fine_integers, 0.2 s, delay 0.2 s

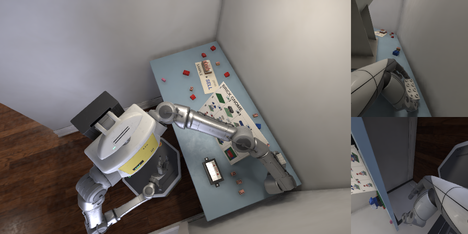R 141 91 719, -55 76 34, 21 52 -83, 26, tips 14 21 134, 16 81 135, 7 47 80, -11 44 71. L 710 550 791, 39 70 -60, 88 -48 1, 38, tips 12 -13 134, 16 -88 135, 7 -47 73, -11 -44 65. Base. Camera 415 -5 1959, -30 27 -91, 75 66 -5
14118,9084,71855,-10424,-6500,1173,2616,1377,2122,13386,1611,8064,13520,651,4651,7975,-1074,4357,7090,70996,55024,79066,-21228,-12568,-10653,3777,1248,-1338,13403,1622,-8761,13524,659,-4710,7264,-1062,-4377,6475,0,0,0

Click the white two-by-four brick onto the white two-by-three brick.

14122,9071,71857,-10423,-6500,1172,2603,1386,2136,13376,1603,8063,13516,648,4667,8002,-1075,4358,7058,70871,54724,82975,-21218,-12579,-10702,2277,1345,-3068,13203,1748,-7065,13327,659,-4764,6860,-1065,-4541,6073,0,-1,-1
